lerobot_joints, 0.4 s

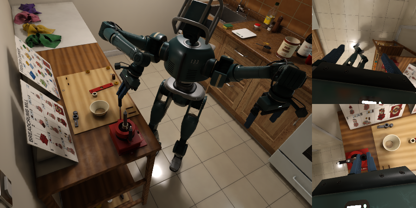R joints 122 34 -102 107 -93 96 103, 488 -173 294, 43 -29 -86, -56 -83 0, 17. L joints 150 49 -130 65 -62 114 -125, 438 432 433, 0 1 -100, 72 -69 0, 110. Torso joints 407. Base. Camera 1095 266 989, -66 -27 -71, -47 88 10
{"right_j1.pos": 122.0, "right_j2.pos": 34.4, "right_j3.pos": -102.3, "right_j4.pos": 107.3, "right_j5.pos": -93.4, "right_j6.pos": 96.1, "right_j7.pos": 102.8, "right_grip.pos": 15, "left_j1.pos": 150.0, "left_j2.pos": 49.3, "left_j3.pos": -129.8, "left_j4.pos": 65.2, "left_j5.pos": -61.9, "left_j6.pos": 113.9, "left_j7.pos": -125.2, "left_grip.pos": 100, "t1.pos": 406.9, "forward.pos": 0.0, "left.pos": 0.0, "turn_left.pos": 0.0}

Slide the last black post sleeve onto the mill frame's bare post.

{"right_j1.pos": 121.2, "right_j2.pos": 34.3, "right_j3.pos": -102.8, "right_j4.pos": 107.5, "right_j5.pos": -93.8, "right_j6.pos": 95.9, "right_j7.pos": 102.8, "right_grip.pos": 0, "left_j1.pos": 150.0, "left_j2.pos": 49.3, "left_j3.pos": -129.8, "left_j4.pos": 65.2, "left_j5.pos": -61.9, "left_j6.pos": 113.9, "left_j7.pos": -125.2, "left_grip.pos": 100, "t1.pos": 406.9, "forward.pos": 0.0, "left.pos": 0.0, "turn_left.pos": 0.0}
